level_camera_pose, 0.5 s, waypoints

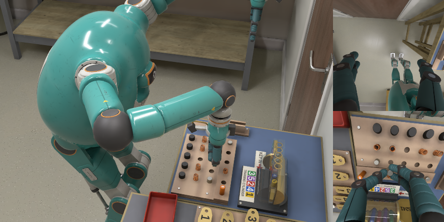R 143 916 860, 0 100 -2, 8 2 100, 3, tips 0 -10 145, 12 9 146, -12 11 147. L 315 770 1367, 0 100 0, -22 0 -98, 126, tips 0 75 145, 12 -74 147, -12 -74 147. Base. Camera 974, 0 65 76, 100 0 0
R536729465500600498508502600003t500500500i500500500m500500500 L579693592500600500478500402126t500500500i500500500m500500500 B500500500

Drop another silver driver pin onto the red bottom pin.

R562701456500600502508498600000t500506498i500496499m500495498
